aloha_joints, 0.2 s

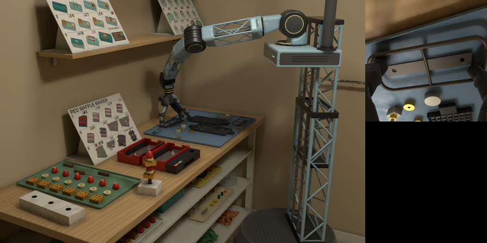R joints 4 97 -53 68 -102 -59 -112, 683 -381 29, -9 9 -99, -74 -67 1, 132, tips 0 -75 178, 30 122 159, 0 80 179, -30 125 157. Torso joints 844. Camera 612 2224 825, 0 -96 -29, -100 0 0
[0.066, 1.693, -0.920, 1.187, -1.777, -1.036, -1.947, 0.87, 0.000, -0.075, 0.178, 0.030, 0.122, 0.159, 0.000, 0.080, 0.179, -0.030, 0.125, 0.157, 0.844]

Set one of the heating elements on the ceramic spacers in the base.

[0.059, 1.694, -0.926, 1.191, -1.783, -1.034, -1.938, 1.00, 0.000, -0.103, 0.167, 0.030, 0.126, 0.156, 0.000, 0.125, 0.155, -0.030, 0.125, 0.157, 0.844]
